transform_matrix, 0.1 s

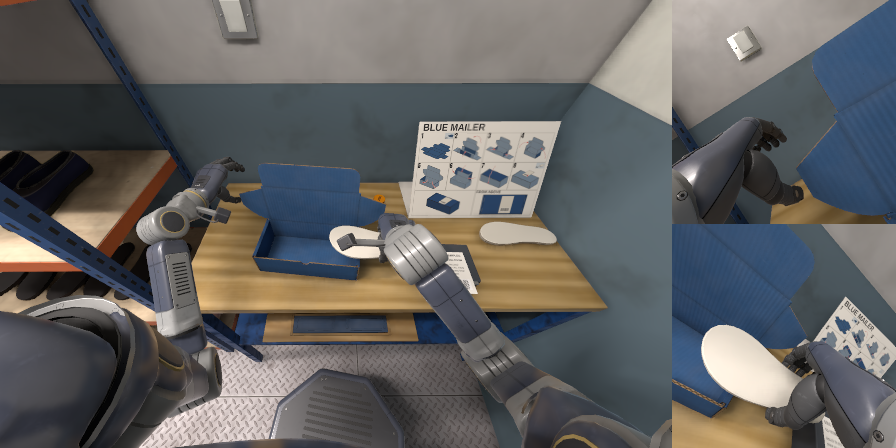R 448 -46 122, 16 1 -99, 99 5 16, 60, tips 15 9 124, 21 83 125, 4 84 125, -13 84 122, -28 80 109. L 553 371 167, 67 -8 -74, -74 -6 -67, 71, tips 14 -4 125, 21 -89 125, 4 -90 125, -13 -90 122, -27 -91 108. Base. Camera 109 14 588, 63 11 -77, 17 -99 0
right matrix: -0.055 0.985 0.163 0.448 0.999 0.054 0.008 -0.046 -0.001 0.163 -0.987 0.122; gripper: 0.060; thumb: 0.015 0.009 0.124; index: 0.021 0.083 0.125; middle: 0.004 0.084 0.125; ring: -0.013 0.084 0.122; little: -0.028 0.080 0.109
left matrix: -0.009 -0.742 0.671 0.553 -0.995 -0.062 -0.082 0.371 0.103 -0.668 -0.737 0.167; gripper: 0.071; thumb: 0.014 -0.004 0.125; index: 0.021 -0.089 0.125; middle: 0.004 -0.090 0.125; ring: -0.013 -0.090 0.122; little: -0.027 -0.091 0.108
base: 0.000 0.000 0.000

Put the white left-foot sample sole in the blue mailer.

right matrix: -0.055 0.989 0.135 0.445 0.999 0.054 0.011 0.008 0.003 0.135 -0.991 0.120; gripper: 0.045; thumb: 0.013 0.029 0.122; index: 0.021 0.071 0.124; middle: 0.004 0.077 0.124; ring: -0.013 0.081 0.122; little: -0.027 0.080 0.109
left matrix: -0.009 -0.741 0.671 0.552 -0.995 -0.062 -0.082 0.371 0.102 -0.668 -0.737 0.167; gripper: 0.070; little: -0.027 -0.092 0.109
